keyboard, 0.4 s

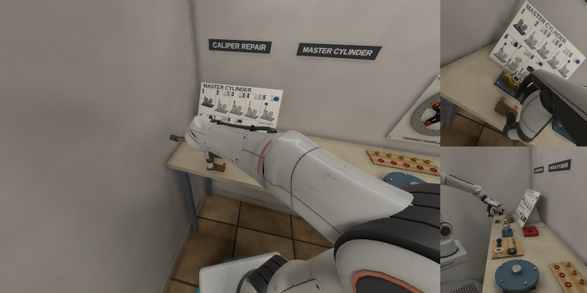R -22 513 509, 2 100 4, 30 -5 95, 27, tips 23 33 155, 24 100 156, 9 62 105, -14 57 94, -30 55 84. Camera 561, 0 65 76, 100 0 0

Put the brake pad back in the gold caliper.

> f9 x1
